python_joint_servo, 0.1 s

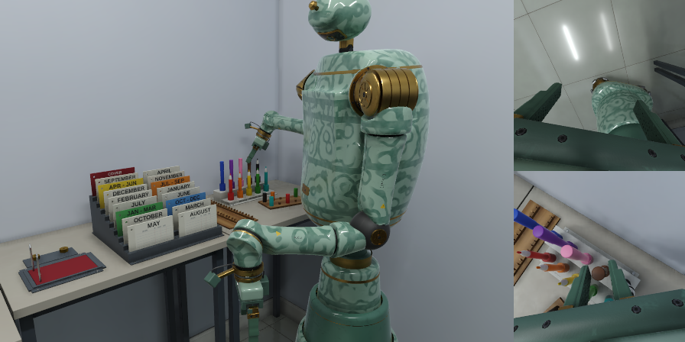R joints -38 43 64 83 97 -84 -10, 195 -727 963, 49 -12 -87, -24 -97 -1, 28. L joints 2 -1 2 98 39 -119 38, 355 247 775, 0 0 -100, 0 -100 0, 110. Torso joints 412. Base. Camera 474 1031 1321, -17 -96 -23, -98 18 -1
right.servo_j([-0.665, 0.759, 1.121, 1.457, 1.701, -1.475, -0.181])
right.gripper.move(0.028)
left.servo_j([0.042, -0.017, 0.034, 1.711, 0.688, -2.076, 0.667])
left.gripper.move(0.110)
torso.move(0.412)
base.move(0.000, 0.000, 0.000)

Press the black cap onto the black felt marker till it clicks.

right.servo_j([-0.668, 0.760, 1.124, 1.458, 1.704, -1.477, -0.179])
left.servo_j([0.042, -0.016, 0.034, 1.710, 0.688, -2.075, 0.667])
